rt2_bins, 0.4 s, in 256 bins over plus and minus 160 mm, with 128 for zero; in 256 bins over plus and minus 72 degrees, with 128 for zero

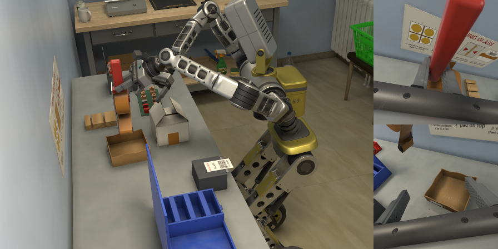R 532 -16 230, 63 62 -47, 70 -72 -1, 104. L 633 207 399, 88 -11 -46, -3 -98 19, 22. Base. Camera 557 1661 1096, -9 -85 -52, -99 14 -6

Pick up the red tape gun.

0 128 128 128 128 128 128 15 127 129 128 128 128 128 231 97 124 152
